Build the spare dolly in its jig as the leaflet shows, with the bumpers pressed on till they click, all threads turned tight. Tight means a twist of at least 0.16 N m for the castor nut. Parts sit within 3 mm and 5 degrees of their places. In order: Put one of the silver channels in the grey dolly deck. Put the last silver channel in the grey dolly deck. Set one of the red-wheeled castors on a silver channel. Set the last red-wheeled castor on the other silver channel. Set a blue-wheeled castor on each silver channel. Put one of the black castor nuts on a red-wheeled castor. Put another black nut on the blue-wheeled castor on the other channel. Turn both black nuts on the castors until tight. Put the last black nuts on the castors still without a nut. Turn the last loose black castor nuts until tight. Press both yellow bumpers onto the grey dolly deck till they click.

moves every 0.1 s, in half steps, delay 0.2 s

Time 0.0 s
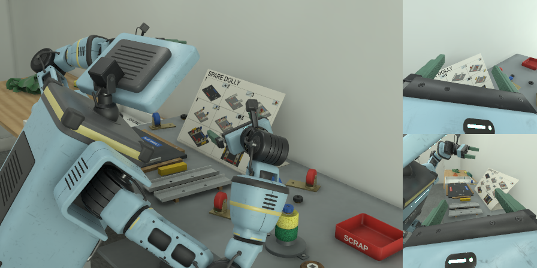C521 R517630603465506594589470535110e513695522 L487611717599507513509537408110e366628743

hold
R500494500 L500494500e493486494
R497480499e496476491 L497480499e485460482
R497464499e494456485 L496462500e476432471
R497452499e497446488 L496450500e471412460
R500446500501500497500e500444494 L498448501e473404453
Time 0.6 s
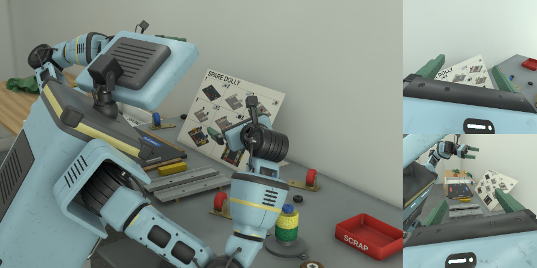C521 R517626603465506594589470535110e512689520 L487606717599506513509537408110e363619739

R500450500e498446494 L500450500499500498500e477406453
R500456500500500500500e495452493 L500456500e481412456
R500462500e493456494 L500462500e485414456
R502468499e491460493 L503470501e492418462
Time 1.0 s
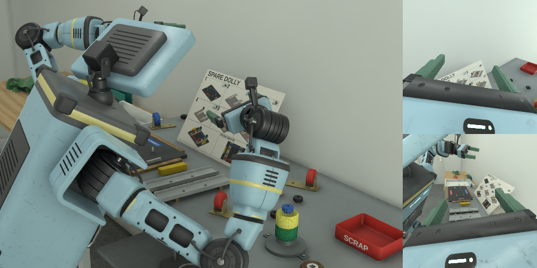C521 R517615603465506594588469535110e512677519 L487595717599505512510537407110e357599729

R504482500499500503500e488472492 L505484502501500502500e497432469
R503498503e491488495 L505500502e499460477
Le501484487
R500500500
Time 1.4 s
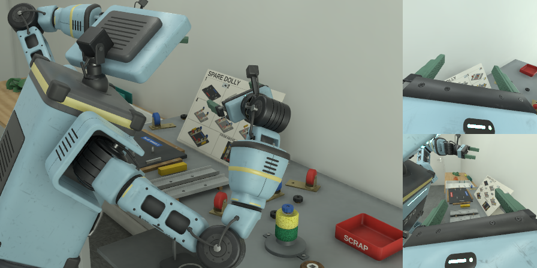C521 R517611603465506594589470535110e510671518 L487591717599506512509537408110e356585722

L498496501500498500500
hold
hold
L497496499497502499500
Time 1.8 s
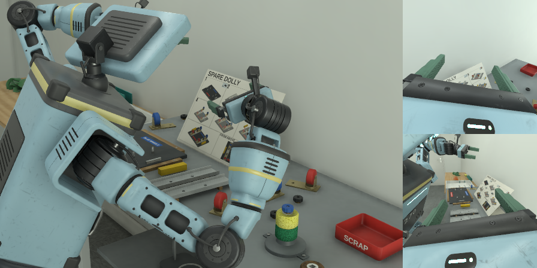C521 R517611603465506594589470535110e510672518 L487591718599506513510537408110e356584721

L496492500494504496500
L494486500493508492500
L489482500489510489500e486526514
L487478499487512488500e484528513
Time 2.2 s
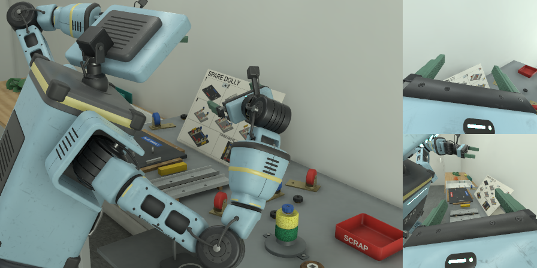C521 R517611603465506594589470535110e510672518 L486590717599504510508533406110e355587723

L483476496484516487500e482536520
L479476495482520486500e482546524
L476478494481524484500e483552528
L475482491480528486500
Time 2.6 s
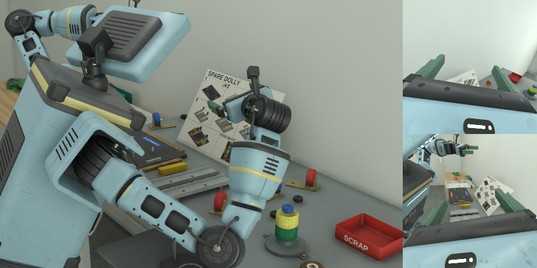C521 R517611603465506594589470535110e510672518 L483585717600494498499522402110e351595727

L473490485479532491500
L473498480478536494500e499572537
L476506477480538497500e507576540
L479518474482538503500e518576540
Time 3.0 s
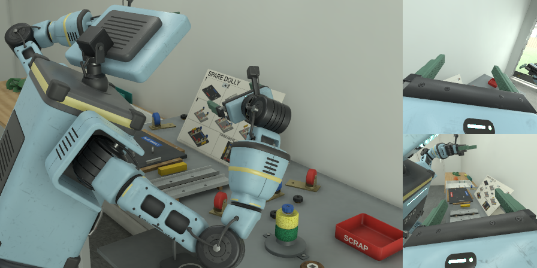C521 R517611603465506594589470535110e510672518 L477583713596484476477507403110e349608734

L482530466485540510500e526574539
L489542461489540515500e537574539
L495552459492540523500e547568538
L502562456496538529500e557558536
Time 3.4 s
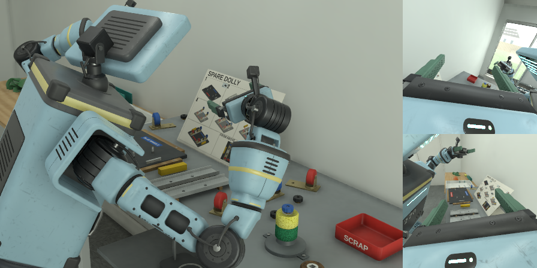C521 R517611603465506594589470535110e510672518 L473589706586486450449494414110e355625743

L509572456503532535500e566552532
L515578456507526540500e576546530
Re497498499 L522580457512522542500e583536526
L529580463517514545500e590522521
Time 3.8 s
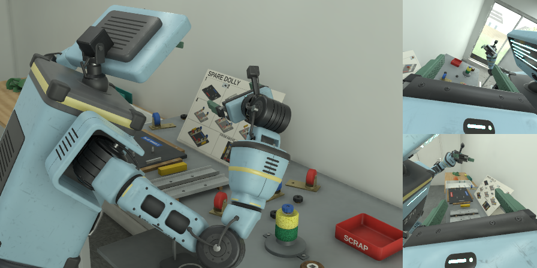C521 R517611603465506594589470535110e510671518 L475604696572506430433479429110e369637750

L533582468523506547500e592512516
L535576475526498546500e590502510
L537568484529492542500e586492505
L539560491530484538500
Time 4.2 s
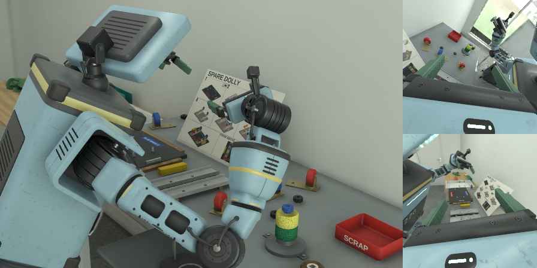C521 R517611603465506594589470535110e510671518 L482621689559540430438468429110e388640753

L540550499532478533500
L539538506532474526500
L538528509530470521500
L535518512528468517500
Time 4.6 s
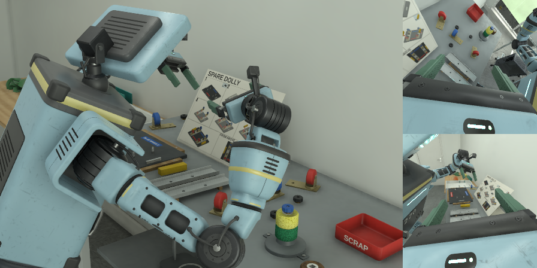C521 R517611603465506594589470535110e510671518 L491632688554568451457473414110e406635752

L531508514528468511500
L527502515524470508500
L523498515521474505500
L520494512517478500500
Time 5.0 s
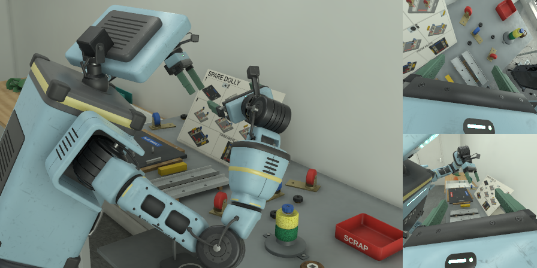C521 R517611603465506594589470535110e510671518 L498635691555581480481488402110e418628749

L514492509513482499500
L509494507510486498500
L506496504506492500500
hold
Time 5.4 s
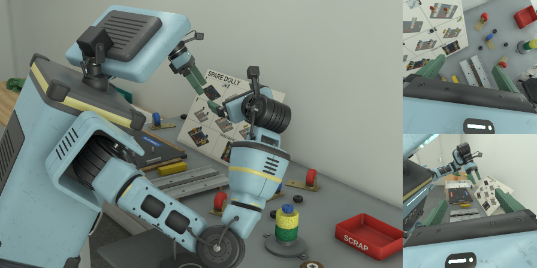C521 R517611603465506594589470535110e510671518 L501634693557582496495499400110e423624746

hold
hold
B498502500
B494507500
B489513500
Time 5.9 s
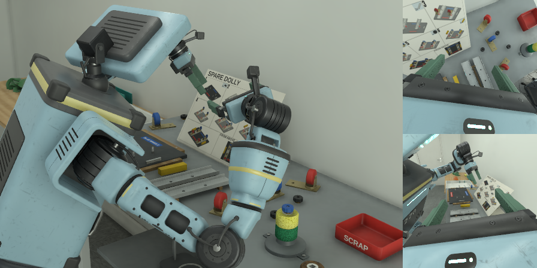C521 R517611603465506594589470535110e509671518 L502633693557582498497500400110e423624746

B484518500
B479523500
B475528500
B473532500
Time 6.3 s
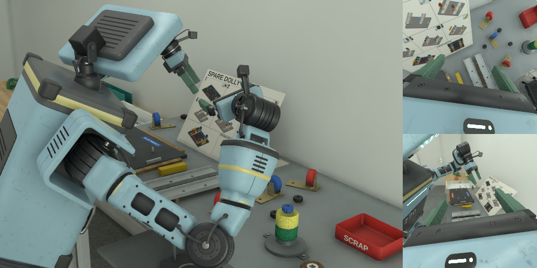C521 R508611608465506594589470535110e501672522 L493634697557582498497500400110e414624750

B471534500
B470535500
B469535500
B470534500
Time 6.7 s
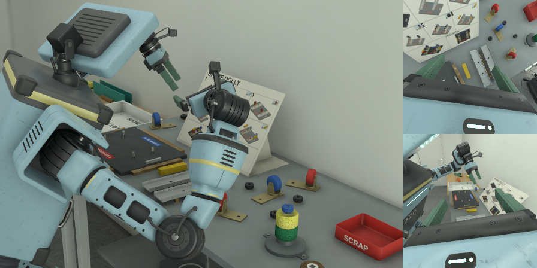C521 R491611617465506594589470535110e483672531 L475634706557582498497500400110e397624759

B472532500
B475529500
B478525500
B482521500
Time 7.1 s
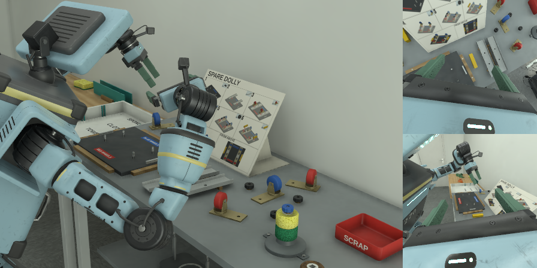C521 R474610625465506594589470535110e466672539 L458633715557582498497500400110e380624767

B486515500
B491509500
hold
hold
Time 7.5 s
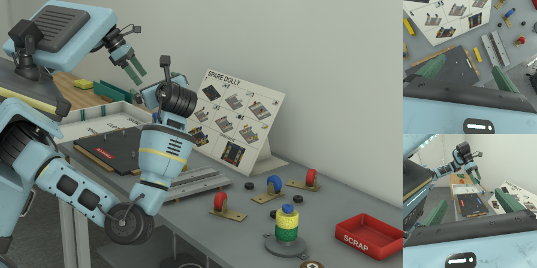C521 R465610629465507594589470535110e458672543 L449633719557582498497500400110e371624771

hold
hold
hold
L504510494500496500460
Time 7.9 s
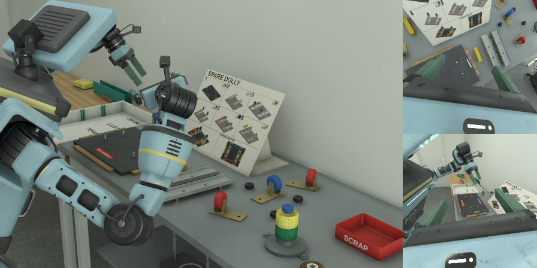C521 R466611629465506594589470535110e458671543 L450634718557582498496500400110e372624771

L515524483500492500460
L527544466500488500460
L536560454500482500500
L546578441500478500500
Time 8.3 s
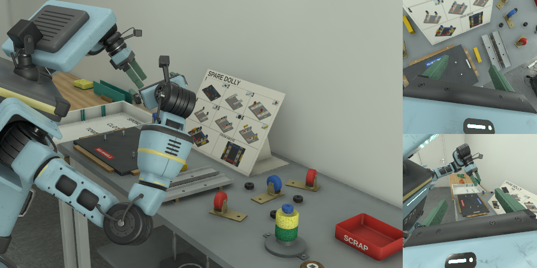C521 R465611629465506594589470535110e458671543 L453639715557582501502500400080e376625769

L552588435500476500500
L555592431500476500500
L552592430500478500500
L552592430500478500500e576530432
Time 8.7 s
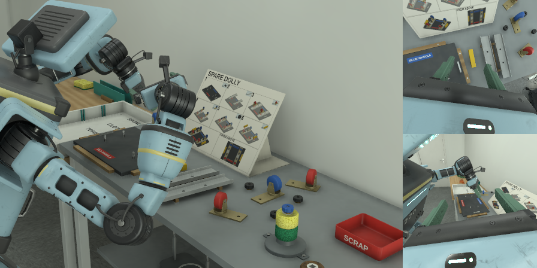C521 R465611629465506594589470535110e458671543 L463657701556582511519500402069e393630759

L553592432500478500500
L548584436500478500500
L544576442500478500500
L536562454500478500500
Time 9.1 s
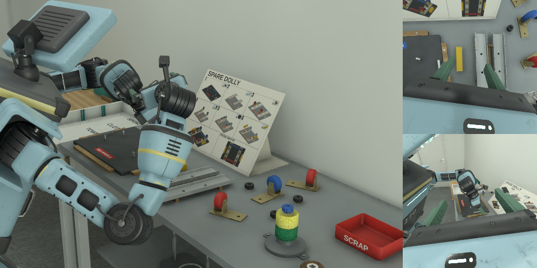C521 R465611629465506594589470535110e458672543 L474677686553583520535500407069e409638743

L527550466500478500500
L520534475500482500500
L512524482500488500500
L507514491499494498500
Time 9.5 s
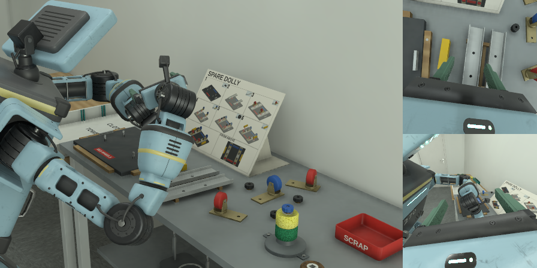C521 R465611629465506594589470535110e458672543 L481688677549583528550500413069e416644730

L505508496
L502502499500498500500
hold
L499500498
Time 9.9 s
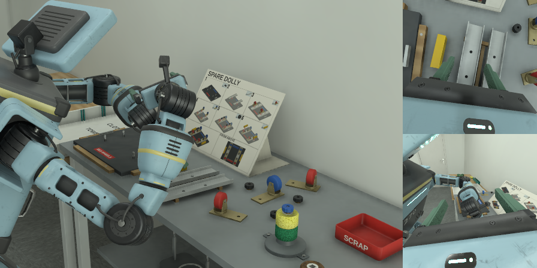C521 R465611629465506594589470535110e458672543 L482690676548582530553500415069e417645728

hold
L500500500
hold
L500508500500502500500
L501524497
L504540500
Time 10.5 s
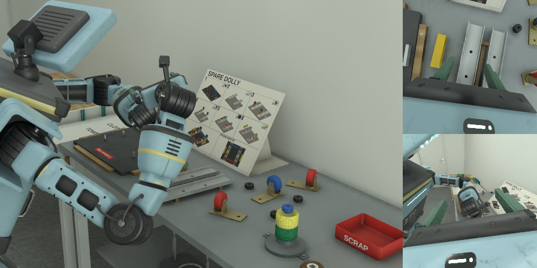C521 R465611629465506594589470535110e458672543 L482690676548582530553500415069e417645728

L510550503
L509550505
L508538503
L505524502
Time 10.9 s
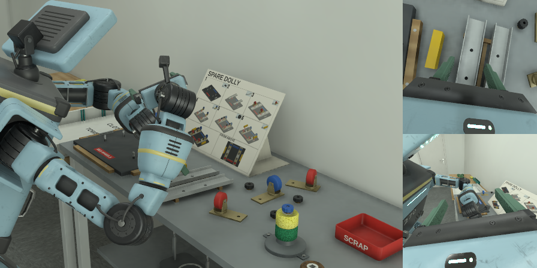C521 R465611629465506594589470535110e458672543 L483700676548583530552500415069e417651727

L503512503
hold
hold
L500500500500500500460
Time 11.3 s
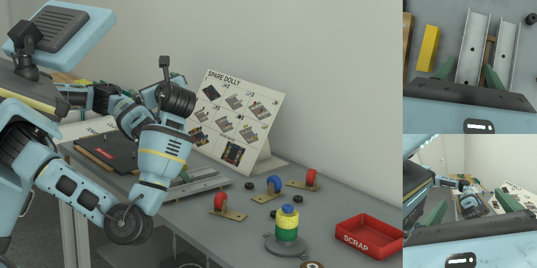C521 R465611629465506594589470535110e458672543 L484704677548582530552500415069e417653727

L500500500500500500460
L500500500500500500460
L500500500500500500490
L500500500500500500490
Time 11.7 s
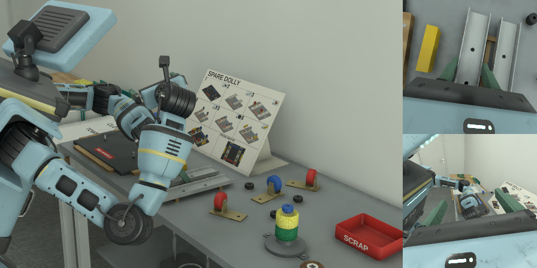C521 R465611629465506594589470535110e458672543 L484704677548582530552500415053e417653727

L500500500500500500490
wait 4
R504512505497506503460 L500488500
R511526513490516506460 L497472503
R520550522483528511463 L485452521e491468527
R526574533477540518500 L467444543
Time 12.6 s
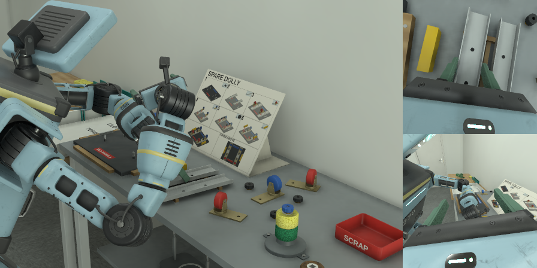C521 R466613630470509595591473531092e457672541 L484702677548583529552500415053e417651728

R531594541473546519500 L449452572
R536604544471548520500 L433468593
R536608544471548520500 L426478602
R536608542471550520500e507496506 L426482602e418486597
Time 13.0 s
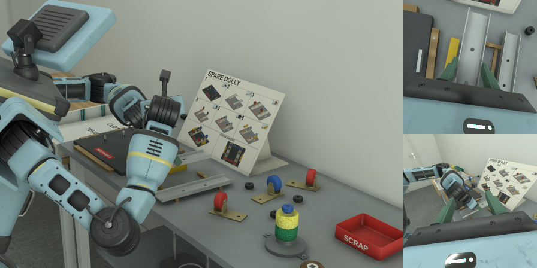C521 R473632638499525597599490503069e451669531 L474692691549582529552500415053e408646743

R537608539471550520500 L427486604e409486591
R537608539469550521500 L427488604e398488585
R535608540469550521500 L425490605e388492576
R534606538471550520500 L426490602e379490569
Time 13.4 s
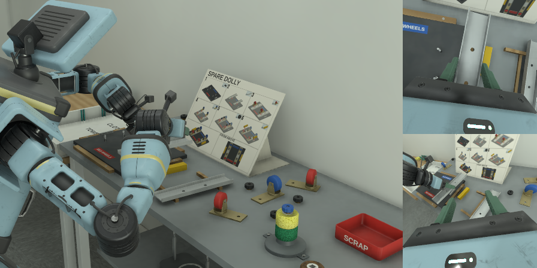C521 R481657647527547584595502468069e454671537 L458689714548582529552500415053e389643763

R532602533471550520500 L424494603e372492557
R527590526471550520500 L426490602e362492548
R521574520471548520500 L426488602e360492531
R514560514473544519500 L426490602e355492520
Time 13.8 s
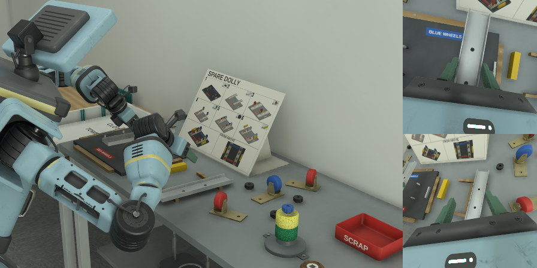C521 R488678655545568558576505435069e460678555 L441687737549582529552500415053e360641776

R510542509478536515500 L426492602e356494505
R507530506483526511500e512490547 L427492599e362494492
R503514503490516506500e512480525 L431488593
R502512499495508504500e510486509 L438494584
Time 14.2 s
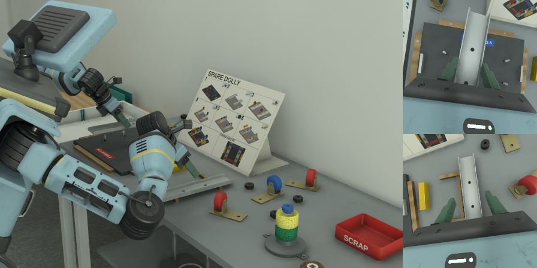C521 R491688658548581533555501417069e463678570 L425685759549582529552500415053e329640778

R502502499498504501500e505490502 L450492571
L459494555
L472496539
R500500500 L480498527
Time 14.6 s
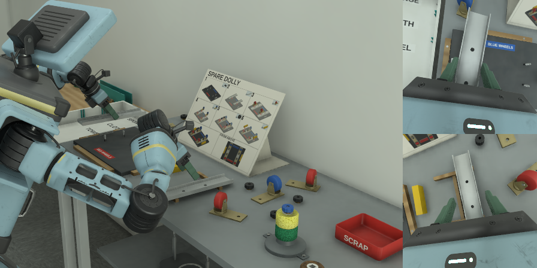C521 R491690658548583529552500414069e464676571 L414683775548582530552500415053e311639773

L489498515
L495498509
hold
hold
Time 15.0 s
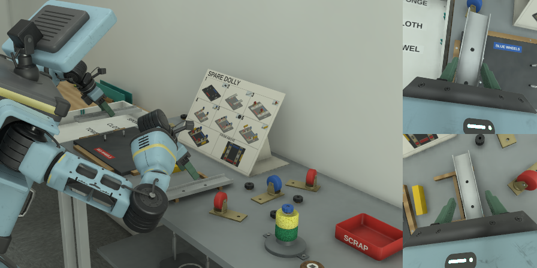C521 R491690658548583529552500414069e464676571 L411683779548582530552500415053e307639771

hold
R506514509500496500500
R513528516500494500500
R515542518
R514550514
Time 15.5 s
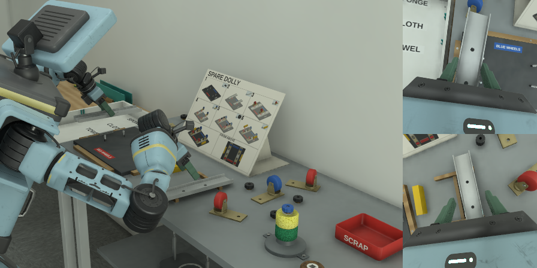C521 R492692659548583530553500415069e464677572 L411683779548582530552500415053e307639771

R512544508
R508532503
R503518503
R501508502
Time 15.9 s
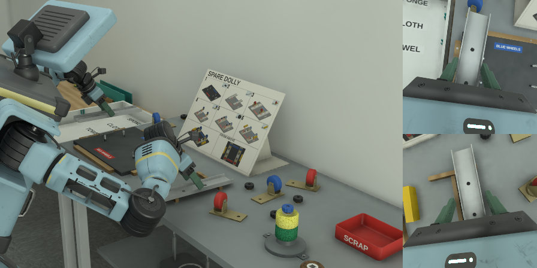C521 R495701661548583530554500416069e462680572 L411683779548583530552500415053e307639772

hold
R500502500
R502500499500500500460
R500500500500500500460
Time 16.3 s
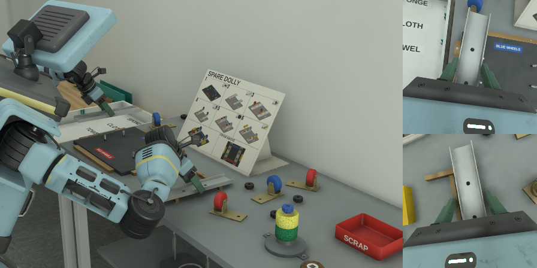C521 R495703662548583530554500416069e462681572 L411683779548583530552500415053e307639772

R500500500500500500460
R500500500500500500490
R500500500500500500490
R500500500500500500490
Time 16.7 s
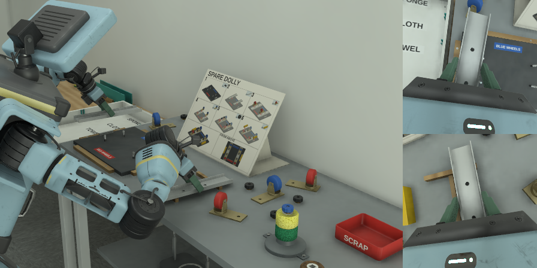C521 R495703662548583530554500416053e462681572 L411683779548583530552500415053e307639772

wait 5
L500498500
L502496499
L504492499500502500500
L504490499
L506490498500502500500
L509488496499502498500
L511486496499502498500
